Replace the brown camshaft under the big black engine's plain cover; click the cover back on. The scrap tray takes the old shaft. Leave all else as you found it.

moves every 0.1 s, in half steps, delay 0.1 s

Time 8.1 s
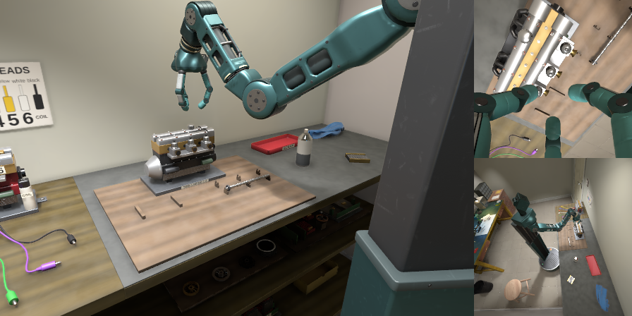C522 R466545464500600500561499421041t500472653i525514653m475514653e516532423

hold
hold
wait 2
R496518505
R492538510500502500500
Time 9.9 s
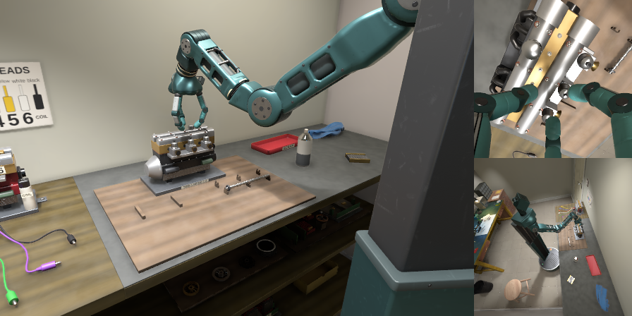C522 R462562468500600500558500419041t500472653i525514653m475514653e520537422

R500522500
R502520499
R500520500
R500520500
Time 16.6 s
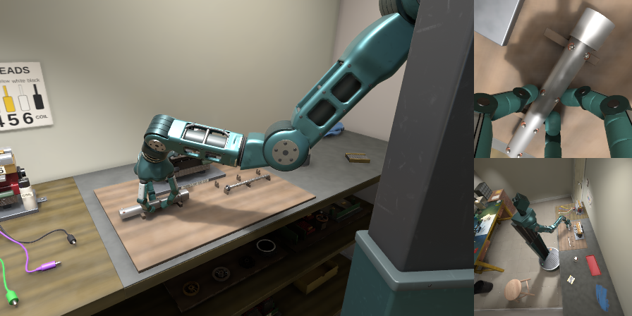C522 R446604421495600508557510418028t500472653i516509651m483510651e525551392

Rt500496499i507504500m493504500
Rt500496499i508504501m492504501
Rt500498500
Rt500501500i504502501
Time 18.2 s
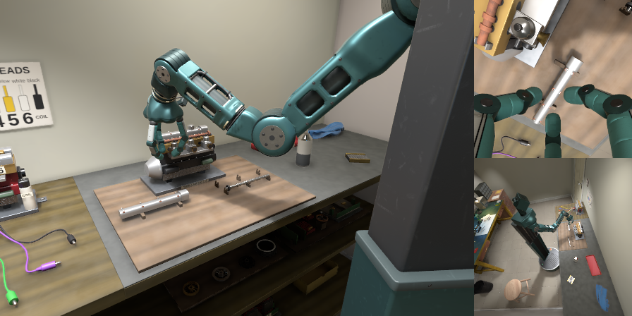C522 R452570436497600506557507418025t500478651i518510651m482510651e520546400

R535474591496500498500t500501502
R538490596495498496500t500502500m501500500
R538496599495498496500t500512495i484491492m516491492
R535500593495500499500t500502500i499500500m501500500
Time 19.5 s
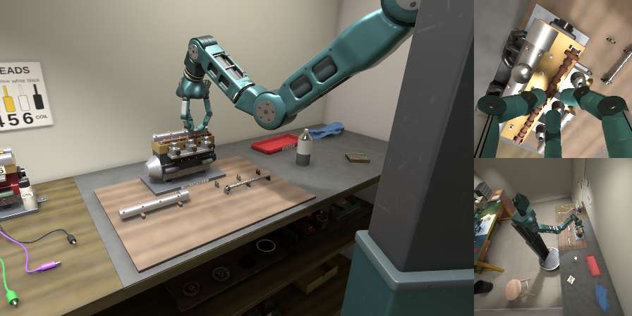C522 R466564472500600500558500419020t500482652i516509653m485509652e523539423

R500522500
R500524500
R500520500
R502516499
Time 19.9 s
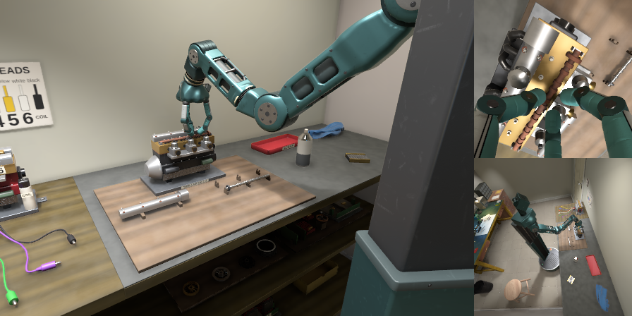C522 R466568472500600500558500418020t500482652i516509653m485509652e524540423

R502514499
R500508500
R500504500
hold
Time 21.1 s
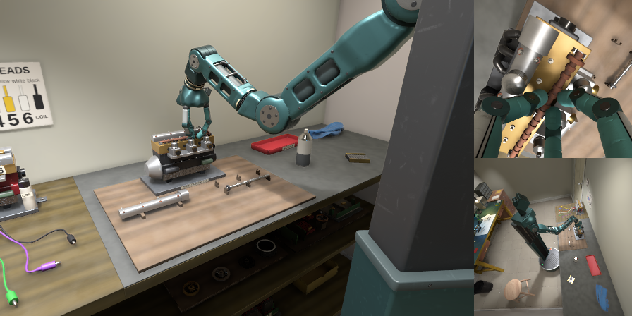C522 R467570472500600500558500418013t500483653i513507653m489506653e525541422

Rt500513495i487492493m510494493
Rt500512495m511493493
R500500500i489494494
R500492500m510494494
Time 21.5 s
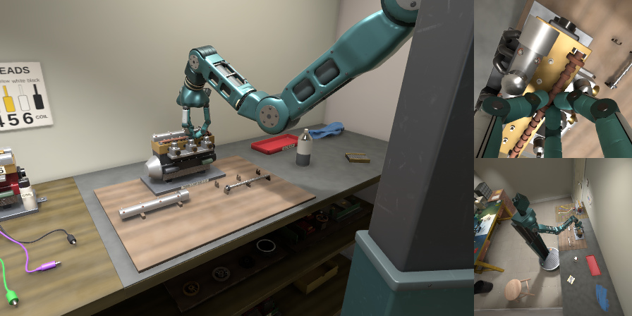C522 R467571472500600500558500418006t500485653i508505651m491505651e525541422

R498484501
R498474501
R500472500
R500480500
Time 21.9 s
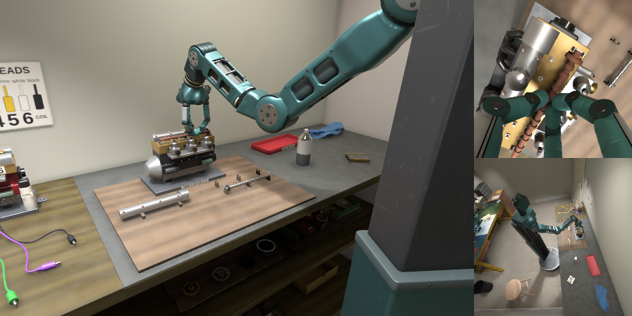C522 R466568472500600500558500418004t500485653i507504650m493504650e524540422

hold
hold
hold
R500486500
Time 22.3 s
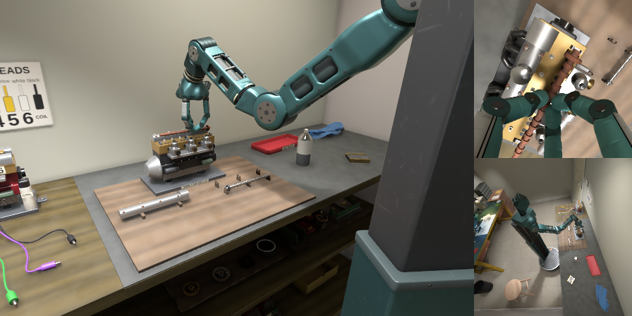C522 R466565472500600500558500418004t500485653i506504650m493504650e523539423

R502470499
R500450500
R500440500
R500448500
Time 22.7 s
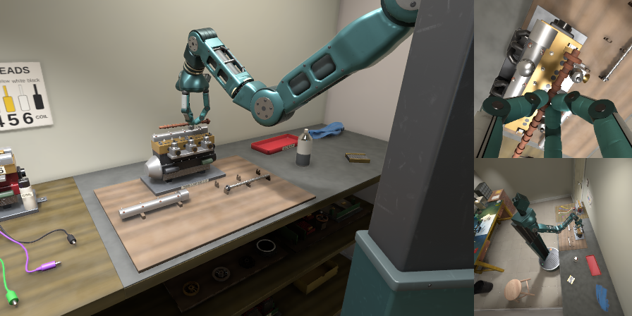C522 R466558472500600501558500418004t500485653i506503650m493504650e522537424

R501464502
R501482502
hold
hold
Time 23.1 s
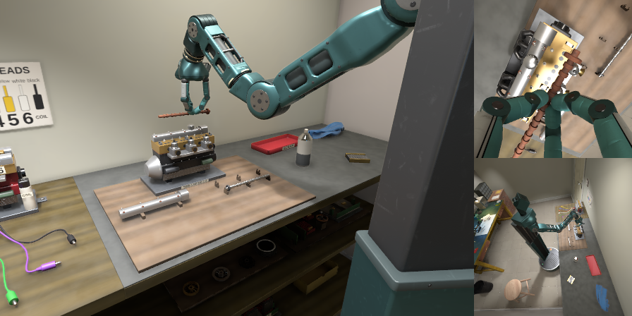C522 R467551472500600500558500418004t500485653i506503650m493504650e519533426

hold
B500500495
B500500486
R500498500 B500500475
R503498501 B500500465
R504500502 B500500456
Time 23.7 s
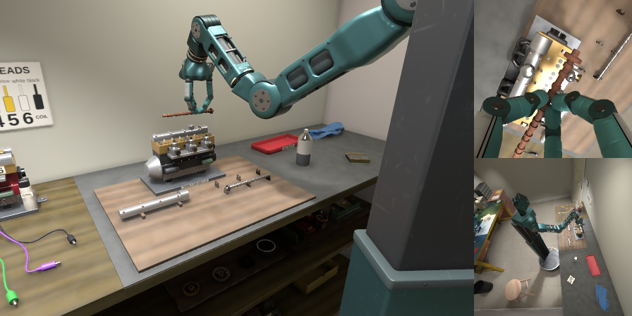C522 R470551476500600500555500416004t500485653i506503650m493504650e521533428

B500500447
B500500440
B500500433
B500500428
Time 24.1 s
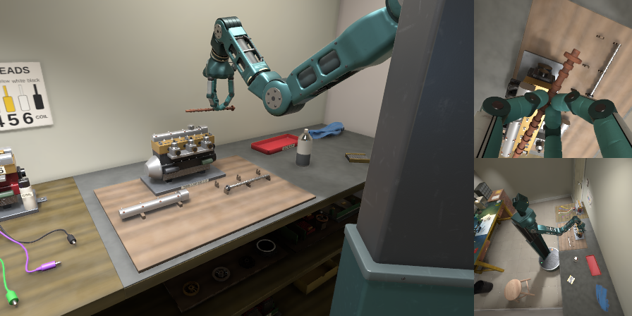C522 R488551491500600500542500409004t500485653i506503650m493504650e531533435

R503498500 B500500423
B500500420
B500500417
R502500501 B500500416
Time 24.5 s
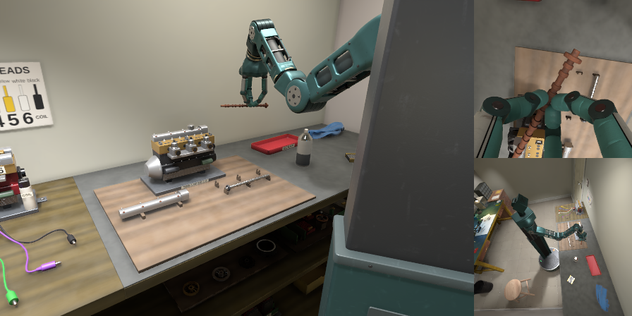C522 R518551507500600500521500402004t500485653i506503650m493504650e548533443

B500500417
B500500419
B500500422
B500500426
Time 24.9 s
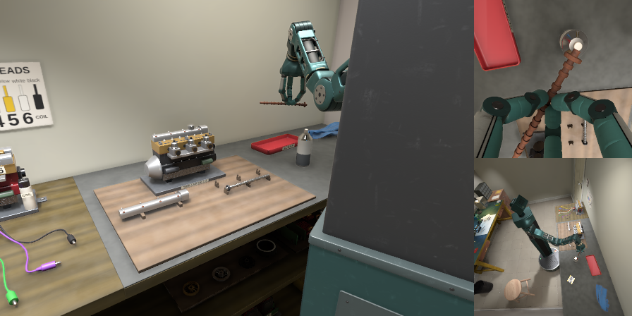C522 R555551517500600500497500400004t500485653i506503650m493504650e568533448

R498500499 B500500432
B500500439
B500500446
R498500500 B500500454
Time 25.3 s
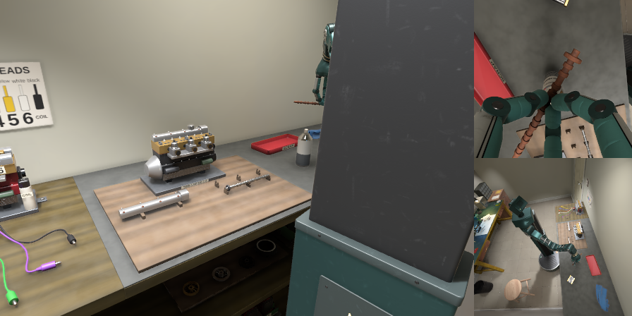C522 R586551518500600500476500403004t500485653i506503650m493504650e585533448

B500500463
R498500500 B500500473
B500500483
R496498500 B501500493
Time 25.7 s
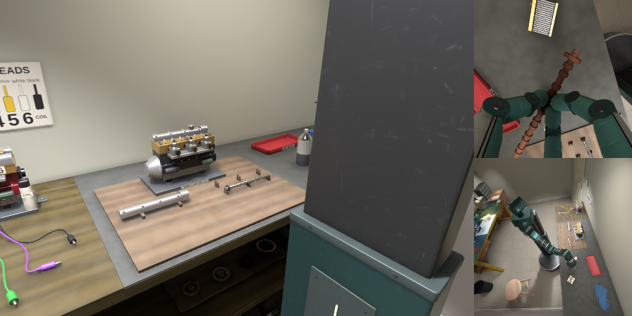C522 R603551516500600500465500406004t500485653i506503650m493504650e594533446

B506500499
B517500501
B529500501
B540500500
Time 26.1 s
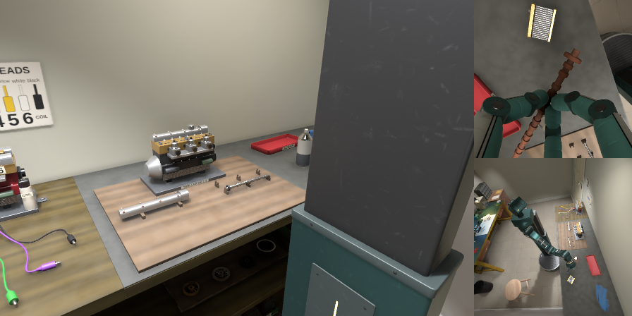C522 R606551516501600500464501407004t500485653i506503650m493504650e597533448

B550500500
B558500500
B564500500
B566500500
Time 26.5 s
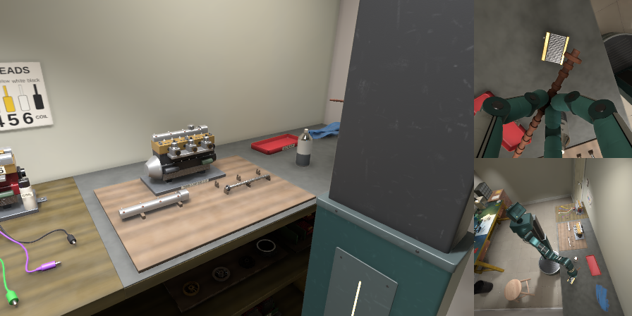C522 R622551529501600500464500407004t500485653i506503650m493504650e613533460

B566500500
B565500500
B561500499
B554500499
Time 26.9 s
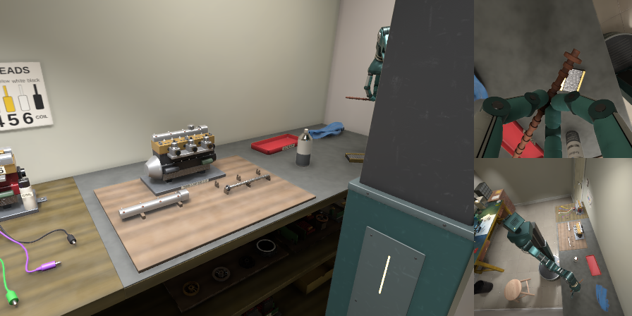C522 R644551547500600500464500407004t500485653i506503650m493504650e635533477

B546500500
R494498496 B536500500
B524500500
B512500500
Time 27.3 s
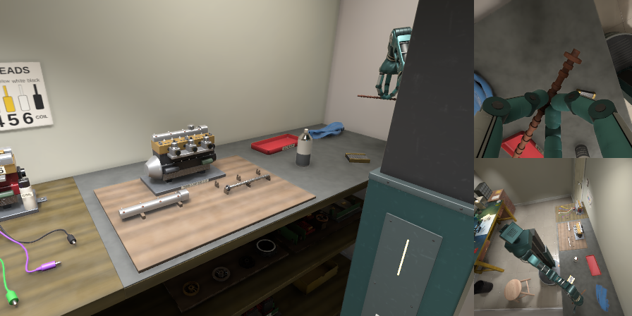C522 R661552559500600500464500407004t500485653i506503650m493504650e651533489

B503500504
B499500514
B499500529
R498500500 B500500542
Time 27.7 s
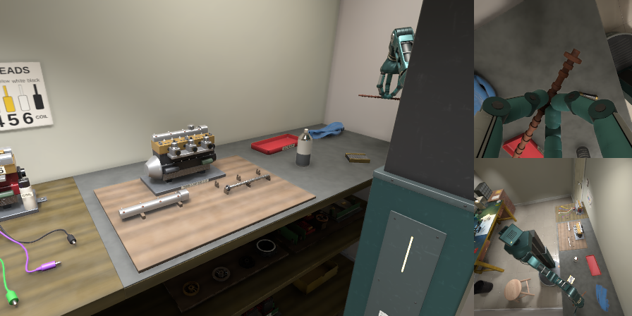C522 R661551561500600500465500406004t500485653i506503650m493504650e652533491

R500502504 B500500553
R500502504 B500500562
R498500502500498500500 B500500570
R497498497 B500500575
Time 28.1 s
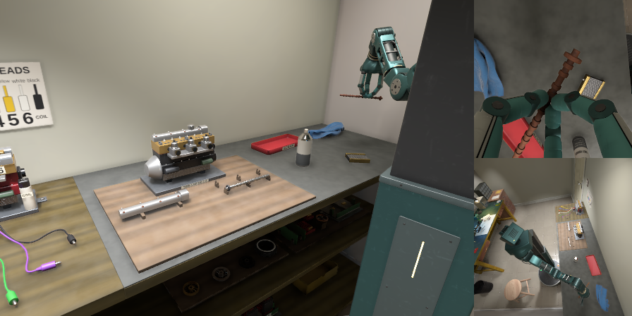C522 R638552564500600500479500402004t500485653i506503650m493504650e640533493

B500500577
B500500577
R500500500 B500500576
B500500572
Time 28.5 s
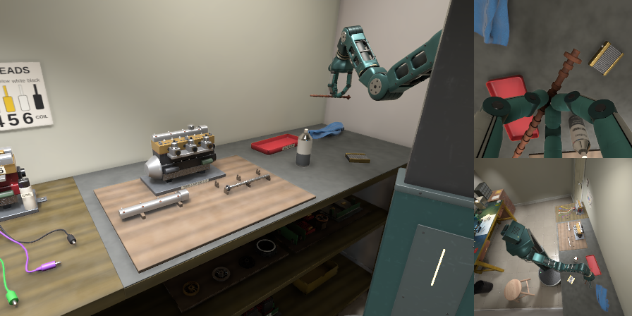C522 R604551560500600500503500400004t500485653i506503650m493504650e621533492

B500500564
B500500555
R503498499 B500500545
B500500533
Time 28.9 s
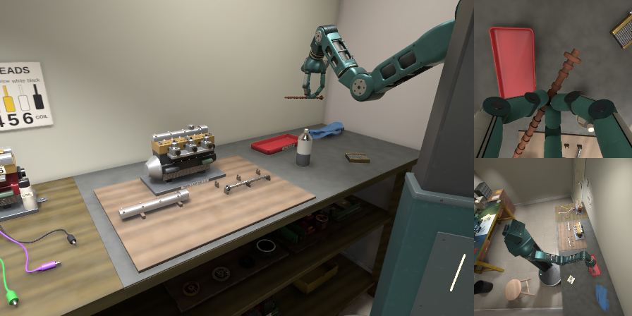C522 R575551552500600500522500402004t500485653i506503650m493504650e606533489

R504500501 B500500520
R503500503
R505500504499502502500
hold
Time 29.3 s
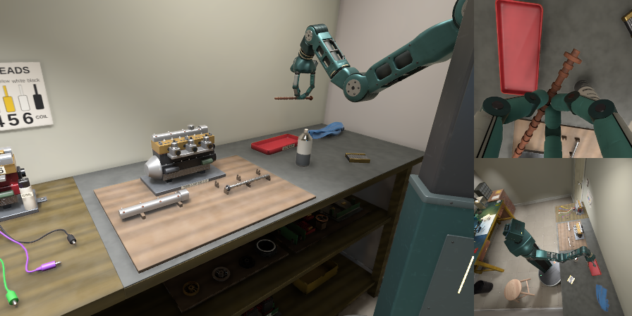C522 R566551547500600500529500404004t500485653i506503650m493504650e601533486

R501500498
hold
R498500499
hold
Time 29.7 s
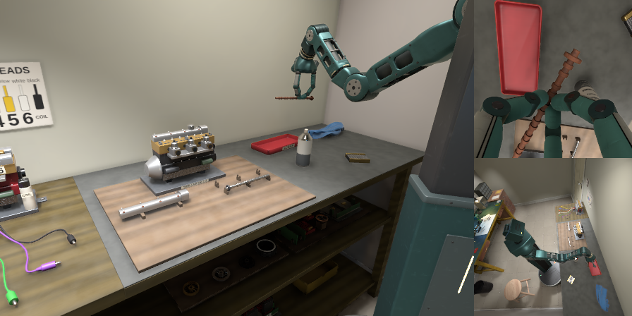C522 R567551548500600500527500404004t500485653i506503650m493504650e601533487

hold
R496516505502498501500
R491534511506498502500
R483558517509496502500
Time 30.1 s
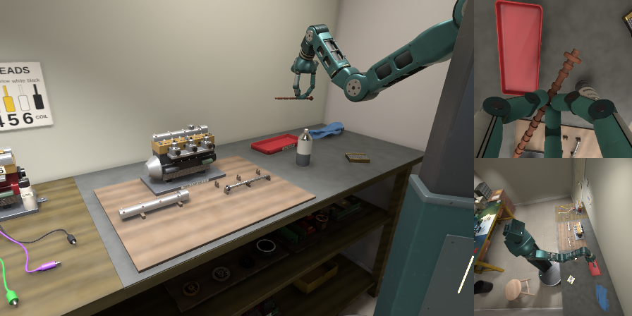C522 R566552548499600500528500404004t500485653i506503650m493504650e601533487

R476576522513494503500
R473590527515492504500
R473594529516492506500
R473596529516492506500
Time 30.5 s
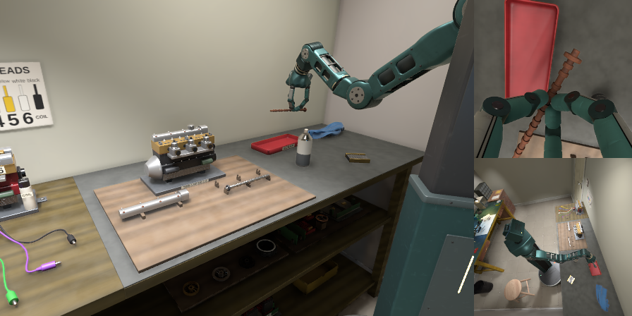C522 R562567553497600508532508406004t500485653i506503650m493504650e603539482

R473598529516492506500
R471592528515492507500
R474584525515492507500
R482564519512494505500
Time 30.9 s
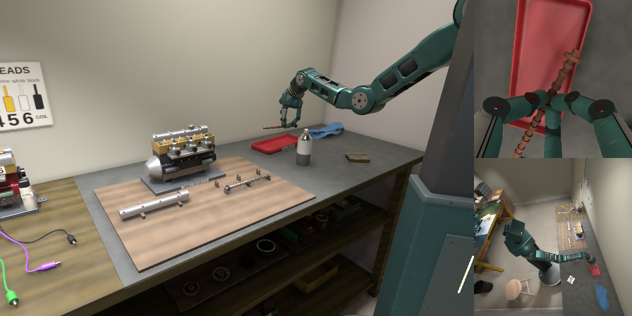C522 R556587560493598518537519409004t500485653i506503650m493504650e604542479

R487542513507496504500
R494518508505498504500
R499506502
hold
